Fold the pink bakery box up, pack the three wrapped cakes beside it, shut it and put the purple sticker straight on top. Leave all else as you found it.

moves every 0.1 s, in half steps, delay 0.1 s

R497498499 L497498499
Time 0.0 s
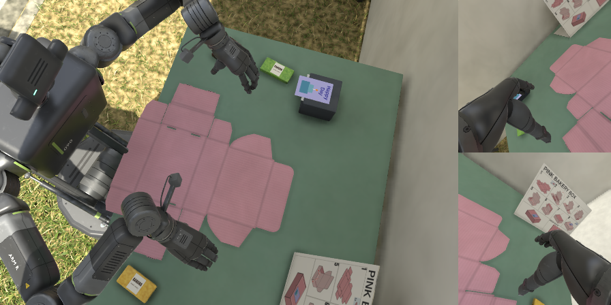C571 R488744272500600500588500452096t515488623i521606624m504606625r487607622l472604602e413728235 L512736384500600500412500548096t515512623i521394624m504394625r487393622l472396602e477729461

R497494499 L497494499
R496484499e494474500 L496484499e499492498
R496470501499500498500e485454501 L494470500499500498500e497480499
R494458500e482440502 L494458502e494468500
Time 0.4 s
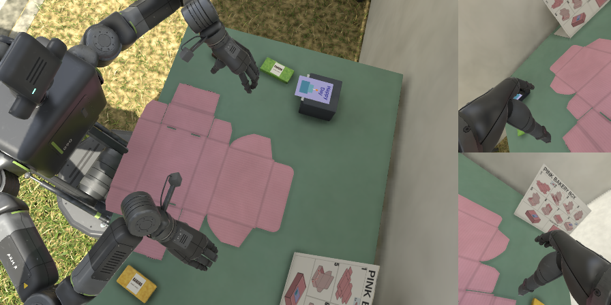C571 R488742272500600500588500452096t515488623i521606624m504606625r487607622l472604602e412726235 L512734384500600500412500548096t515512623i521394624m504394625r487393622l472396602e477729461

R494454500e482438504 L496454501e499464496
R497446499e486434507 L497446499e505464490
R499450498e488440508 L497448499e503464490
R499454498e488444508 L497452499e500462494
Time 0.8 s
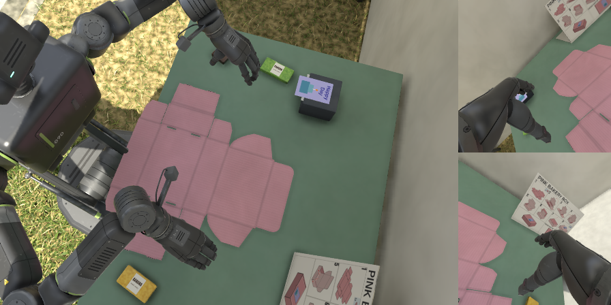C571 R487731273501600499588499452096t515488623i521606624m504606625r487607622l472604602e409712236 L512724384500600499412501548096t515512623i521394624m504394625r487393622l472396602e477721460

R498454501e487446507 L497456499e497462497
R496458499e489450506 L497458499e496462499
R496464499e489456506 L497462499e496464499
R497462499e491456505 L497460499e497464497
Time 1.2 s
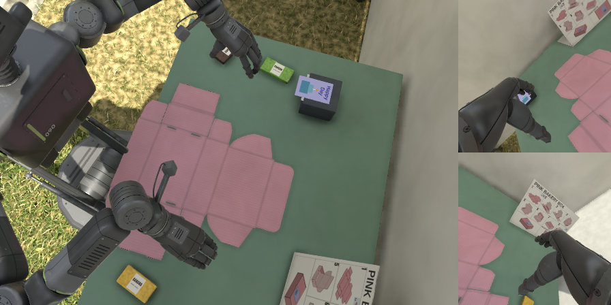C571 R487722273501600500588499452096t515488623i521606624m504606625r487607622l472604602e407700237 L512715384500600499412501548096t515512623i521394624m504394625r487393622l472396602e476713459

R499458498e492454507 L497458499e497464497
R497458499e491452505 L497458499e495460498
R497458499e491448505 L497456499e496458499
R497458499e493450505 L497456499e497460499
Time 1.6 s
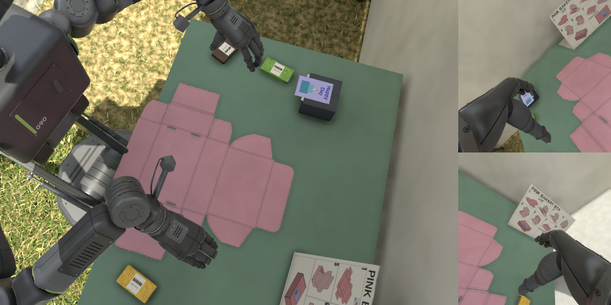C571 R487713273500600500588499452096t515488623i521606624m504606625r487607622l472604602e405690239 L512706384500600500412500548096t515512623i521394624m504394625r487393622l472396602e476705458

R497462497e493456505 L497460499e499464496
R497462499e495458504 L497462499e497464499
R497464499e495460504 L497464497e497466499
R497462499e495458504 L497462497e499464496
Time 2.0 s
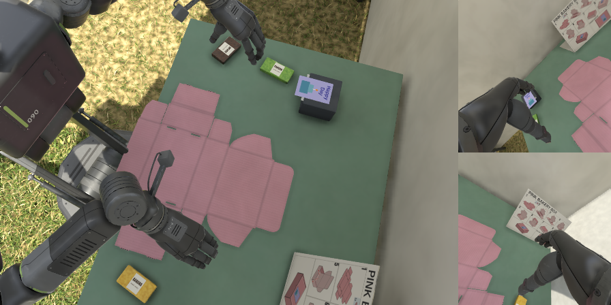C571 R488705272500600499588499452096t515488623i521606624m504606625r487607622l472604602e403680240 L512698384500600500412500548096t515512623i521394624m504394625r487393622l472396602e475697458

R497460499e495454504 L497458499e499462496
R497460499e497454503 L497458499e499460496
R497462499e496454501 L497462499e497462499
R497468499e496458501 L497468499e496464501
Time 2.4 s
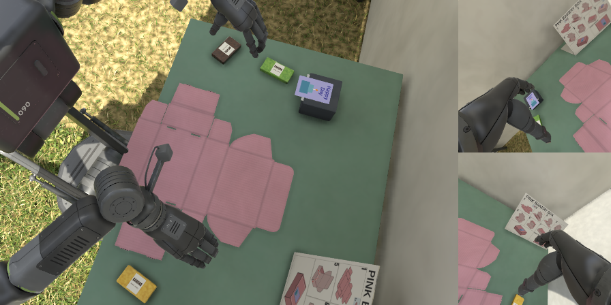C571 R488697272500600499588499452096t515488623i521606624m504606625r487607622l472604602e403671240 L512690384500600500412500548096t515512623i521394624m504394625r487393622l472396602e475689457

R497478499e496468499 L497476499e495472504
Re495482498
L496494499500500500500
R495498498501500502500
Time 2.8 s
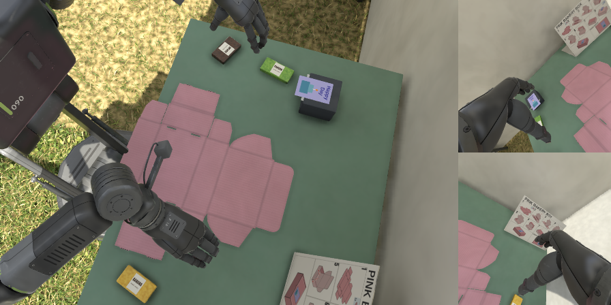C571 R488694272501600500588499452096t515488623i521606624m504606625r487607622l472604602e402664240 L513686384500600500412500548096t515512623i521394624m504394625r487393622l472396602e474683458

hold
hold
L497496499
R496498501502500499500
R496502508506500498500
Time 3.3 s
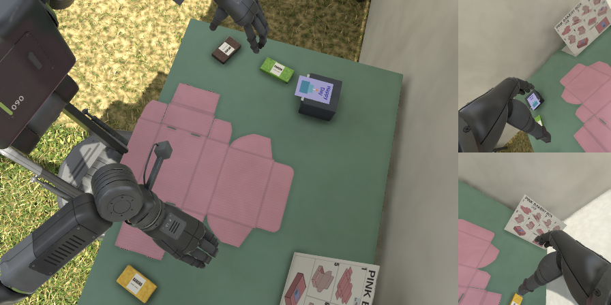C571 R488694272500600500588500452096t515488623i521606624m504606625r487607622l472604602e402664240 L512686384500600499412500548096t515512623i521394624m504394625r487393622l472396602e474683458

R497508516514500497500
R499514526522502496500e494512496
R498518537528502496500e494514494
R498522547537504496500e494520496
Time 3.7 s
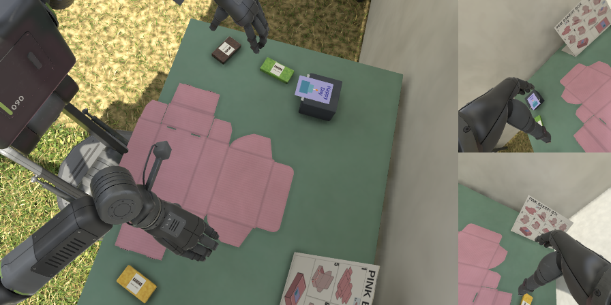C571 R488696277502599512587504451096t515488623i521606624m504606625r487607622l472604602e401666240 L512686384500600499412500548096t515512623i521394624m504394625r487393622l472396602e474683458

R497522558547506496500e494526496
R494518566556508497500e489528493
R489516572564510501500e484532491
R487506577571514503500e482538491
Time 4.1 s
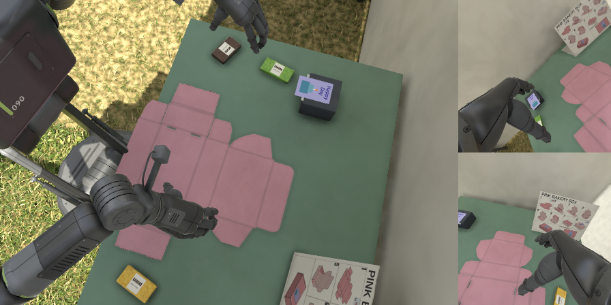C571 R488701292505588546585521452096t515488623i521606624m504606625r487607622l472604602e399671238 L512686384500600499412500548096t515512623i521394624m504394625r487393622l472396602e474683458

R486498579580520505500e480542492
R484486576589524511500e476544492
R484474567593526518500e474546492
R486462556602530523500e470548494
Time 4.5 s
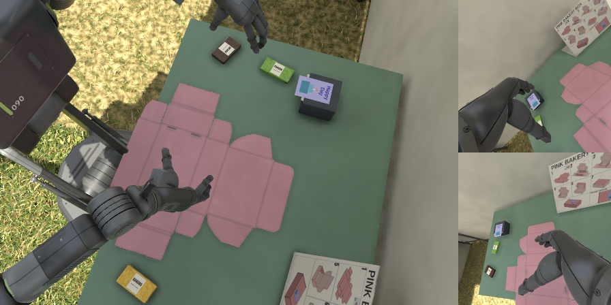C571 R485698310511546588576553462096t515488623i521606624m504606625r487607622l472604602e395679237 L512686384500600499412500548096t515512623i521394624m504394625r487393622l472396602e474683458

R488452538608534530500e466550495
R493446517613536537500e462548494
R499446492615538542500e461548497
R505450466620538547500e457548498
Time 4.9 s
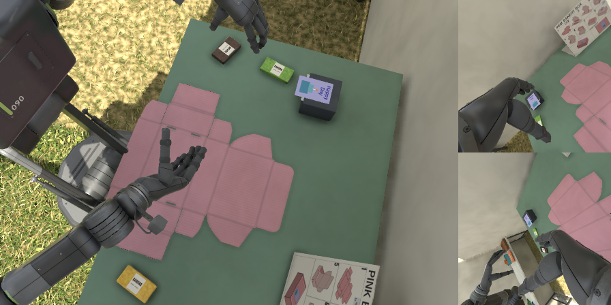C571 R485686317534475591553585504096t515488623i521606624m504606625r487607622l472604602e388689236 L512686384500600499412500548096t515512623i521394624m504394625r487393622l472396602e474683458

R508458440624538550500
R512472415627540553500
R514486395627540553500
R513502381626540549500
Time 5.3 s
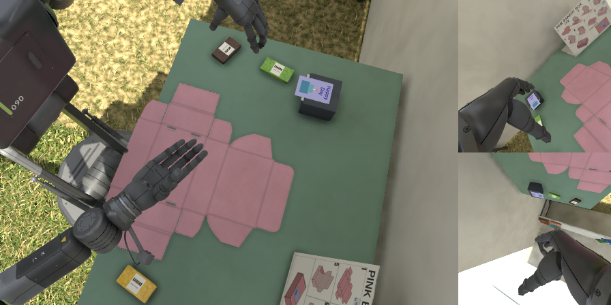C571 R489677301572437529532567567096t515488623i521606624m504606625r487607622l472604602e379699235 L512686384500600499412500548096t515512623i521394624m504394625r487393622l472396602e474683458

R510518371620542547500
R502530374610542542500e467522503
R495538383600542537500e472522504
R486546395589540534500e476518504
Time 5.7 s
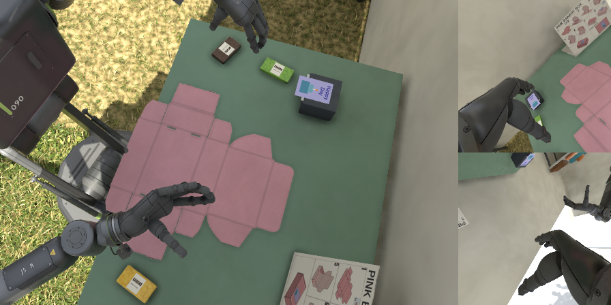C571 R492683271587471459545507589096t515488623i521606624m504606625r487607622l472604602e371704236 L512686384500600499412500548096t515512623i521394624m504394625r487393622l472396602e474683458

R478546408580538533500e480512503
R471550425575534533500e484510503
R467554442571532534500e486508503
R462554458565528534500e488506502
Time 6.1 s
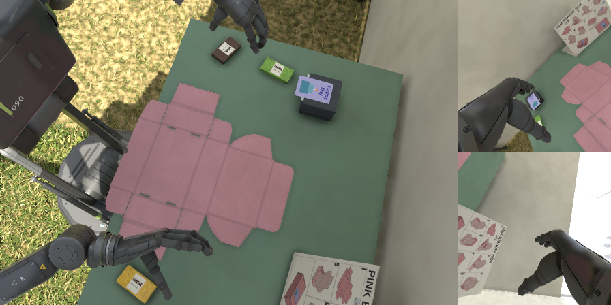C571 R487696252572525436569474567096t515488623i521606624m504606625r487607622l472604602e366707236 L512686384500600499412500548096t515512623i521394624m504394625r487393622l472396602e474683458

R455554476559522536500e488506502
R449554488558518537500e487506500
R448548502553516534500e489504500
R445540511548512534500e490504501
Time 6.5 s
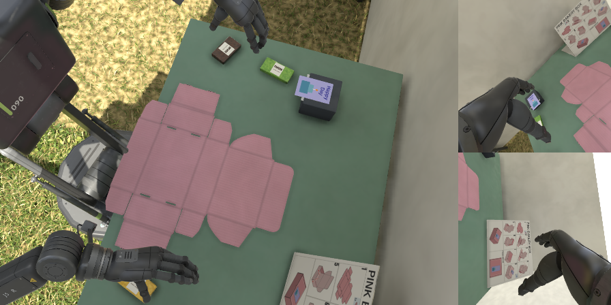C571 R476710247550569447586470542096t515488623i521606624m504606625r487607622l472604602e363708236 L512686384500600500412500548096t515512623i521394624m504394625r487393622l472396602e474683458

R445534519546508535500e492502501
R445530524542506534500e492502501
R446522528536504530500e492502501
R449516529531502527500e492502501
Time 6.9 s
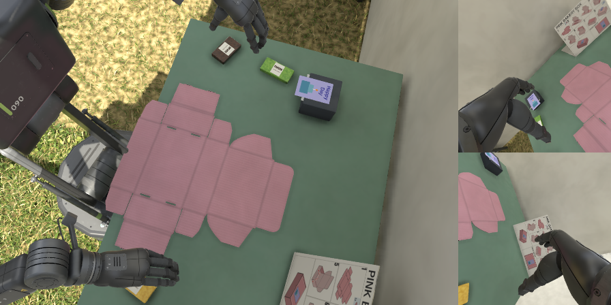C571 R464718253527592471594481529096t515488623i521606624m504606625r487607622l472604602e361709237 L512686384500600500412500548096t515512623i521394624m504394625r487393622l472396602e474683458

R450510526528500526500e494502502
R454506525525498523500e494502502
R459504523522498520500e496502501
R466502518517498517500e498502501
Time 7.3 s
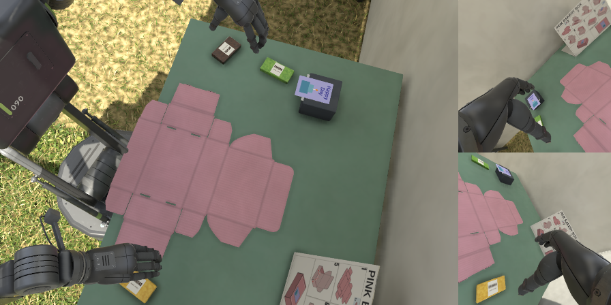C571 R453721259510599490596493526096t515488623i521606624m504606625r487607622l472604602e359709237 L512686384500600500412500548096t515512623i521394624m504394625r487393622l472396602e474683458

R473498514513498512500e498500501
R479498512510498509500e497500499
R484498508506498506500
hold
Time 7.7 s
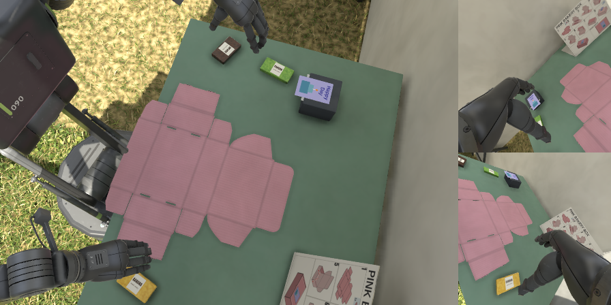C571 R447721263501600499596499527096t515488623i521606624m504606625r487607622l472604602e358709237 L512686384500600500412500548096t515512623i521394624m504394625r487393622l472396602e474683458

R496498501501500502500
hold
R500498500
hold
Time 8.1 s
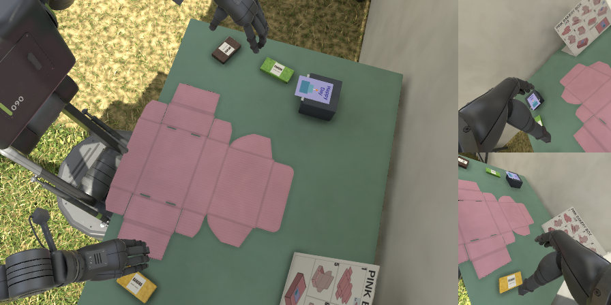C571 R446721263500600500596500528096t515488623i521606624m504606625r487607622l472604602e358709237 L512686384500600500412500548096t515512623i521394624m504394625r487393622l472396602e474683458

B501502503
B504512513
B508526527
B511539540
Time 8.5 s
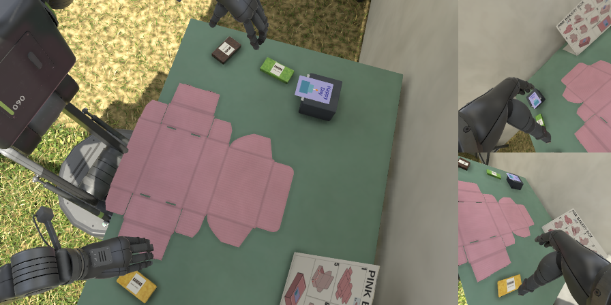C571 R450721266500600501595499530096t515488623i521606624m504606625r487607622l472604602e361709238 L513685388501600500411500546096t515512623i521394624m504394625r487393622l472396602e474683460

B513546548
B514547549
B512541542
B508528528
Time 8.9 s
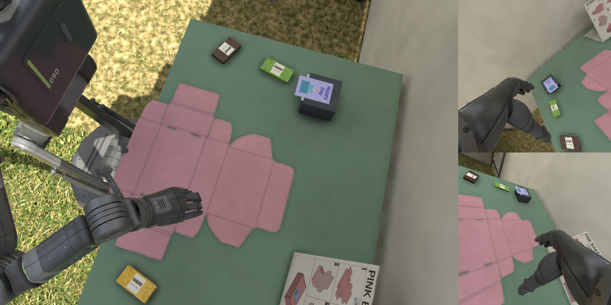C571 R478721293500600500590501543096t515488623i521606624m504606625r487607622l472604602e391709250 L524687423500600499406500533096t515512623i521394624m504394625r487393622l472396602e472683486

B503512513
hold
hold
hold
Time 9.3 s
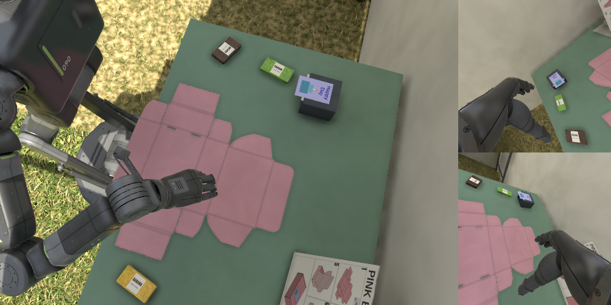C571 R483721299500600500589500546096t515488623i521606624m504606625r487607622l472604602e400709256 L523686430500600500405501530096t515512623i521394624m504394625r487393622l472396602e472683495

hold
hold
hold
hold
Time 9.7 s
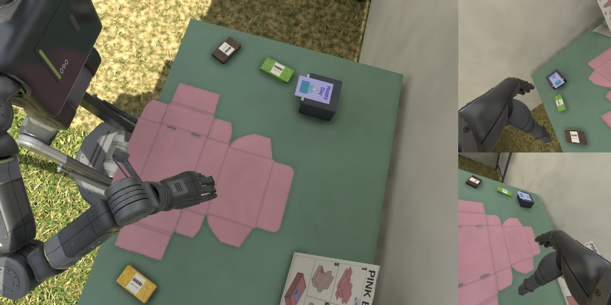C571 R483721299500600500589500546096t515488623i521606624m504606625r487607622l472604602e401709256 L524686431500600499405500530096t515512623i521394624m504394625r487393622l472396602e471683495

hold
hold
hold
Li499500500m500505500r500501500
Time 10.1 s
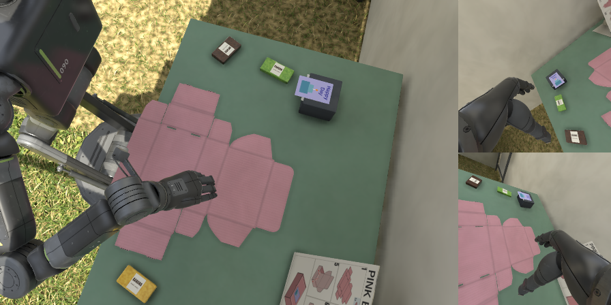C571 R483721299500600500589500546096t515488623i521606624m504606625r487607622l472604602e402709256 L523686430500600500405500530096t515512623i521394624m504394625r487393622l472396602e471683495

Li497500500m500529496r500518501l500505503
Li496500500m501553477r500547490l503533506
Li495500500m502552460r502562461l507560489
Lm502531456r503544450l507557460
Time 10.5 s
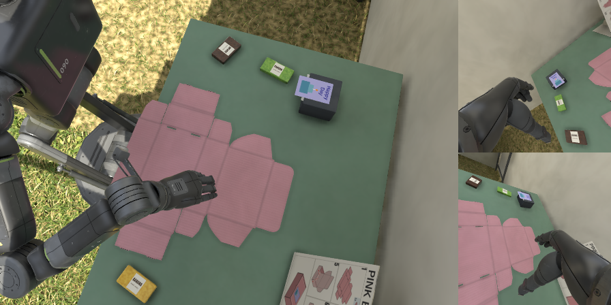C571 R483721299500600500589500546096t515488623i521606624m504606625r487607622l472604602e401709256 L524686430500600500405500530081t515512623i518395624m505437612r487429617l474418609e471683495

Lm501510472r502518458l502529455
Lm500501489r501502481l501505470
Lm500500496
Lr500500497l501499496
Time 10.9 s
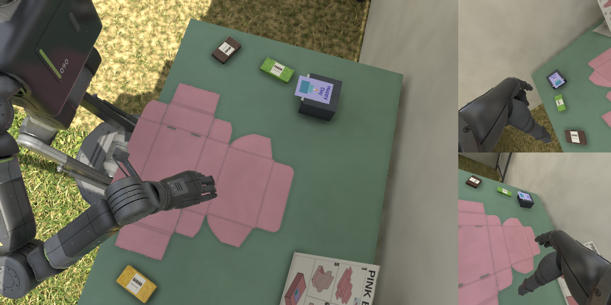C571 R483721299500600500589500546096t515488623i521606624m504606625r487607622l472604602e401709256 L523686430500600500405500530072t515512623i515395624m506456576r490460568l478461562e471683495

Rm500499500 Ll501500498
Ri498500500m500488501r500494501l500499501 Lr500500499l500500499
Ri496500500m500457488r500467498l502482507
Ri495500500m501442464r502439474l505451500
Rm502457455r502445453l507438474
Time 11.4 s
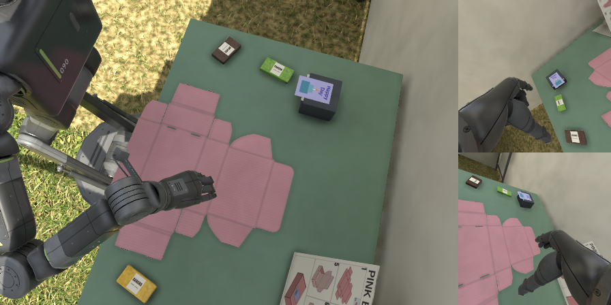C571 R483721299500600500589500546094t515488623i519606624m504588625r487595623l472600605e401709256 L524686430500600500405500530072t515512623i515395624m506456574r490460566l479461560e471683495

Ri498500500m502481466r505470452l505457454
Rr502495472l503486461
Rm500498493r500499491l501500482
Rm500500495r500500495l501500494
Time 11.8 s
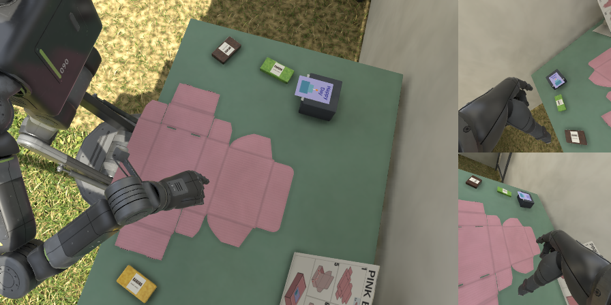C571 R483721299500600500589500546072t515488623i516605624m506544579r490540571l478538567e401709256 L524686430500600500405500530072t515512623i515395624m506456574r490460566l478461560e471683495

R498500502m500500497l501500496 L498500498t500498501i500506502
R492516513500492500500l500500498 L489526477498512498500t500493502i500513502
R486536528500484500500l500500499 L477560453497528496500t500488501i500516498
R481546535500480500500 L469580438495536497500t500487501i500512496
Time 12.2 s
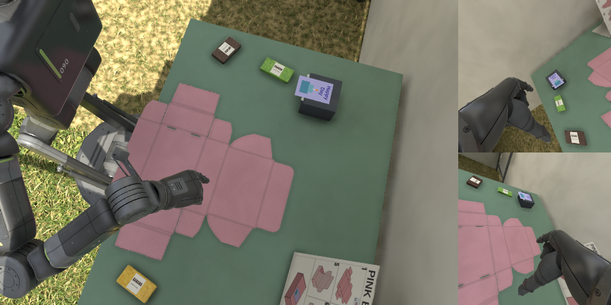C571 R483722300500600500588500548072t515488623i515606624m506544575r490540566l479539560e401710256 L523688429501600499406501533067t515510624i515401626m506456574r490460566l478461560e471684496

R479548537500478500500 L466584434495538497500i500509489
R479550539500478500500 L469584436495538497500i501511485
R481550539502478500500 L470584433494538497500t500499497i500505491
R481548537502478500500 L471582435493538495500t500495492i500503493
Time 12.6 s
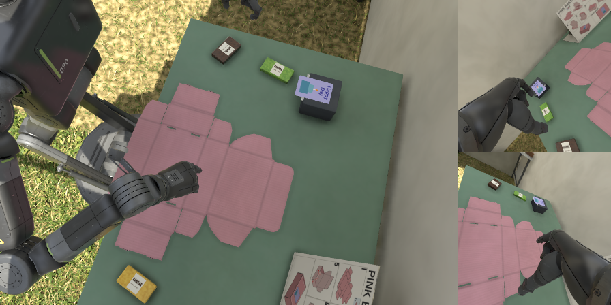C571 R479733308500600500579500561072t515488623i515606624m506544575r490540566l479539560e398714258 L516706415502600496418504557044t515497625i515419614m506456574r490460566l478461560e467691497

R481548535500478500500 L469580436495538495500t500490485i500501497
R481550537500478500500 L469582436495538497500t501489484
R481548537500480500500 L471582435495538497500t501492497i501504498r500500499l501500499
R483548535500480500500 L471582435495538495500t499503503i500500499r500499500
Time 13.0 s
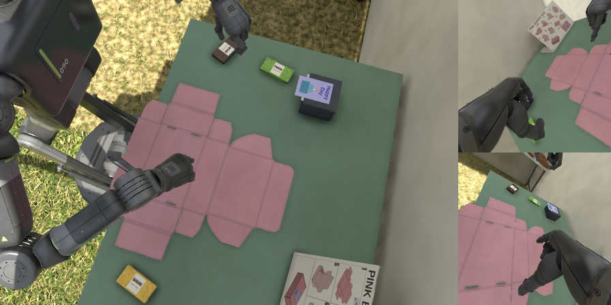C571 R475744316500600500568500573072t515488623i515606624m506544575r490540566l479539560e396719261 L510724401504600491438509578032t516486611i516423608m506456574r490460566l478461560e466701494

R482552533500482500500 L468584434495538495500t500500498i500500501
R486554526500486500500 L471584435494538497500t499495496i500504499m500501499r500500499l500500499
R489554520502488500500 L471582437494536497500t500488496i501509498m500500497r500500497l500500497
R492556513502490500500 L471582437495536497500t500500497i500498500m500500501r500500501l500500501
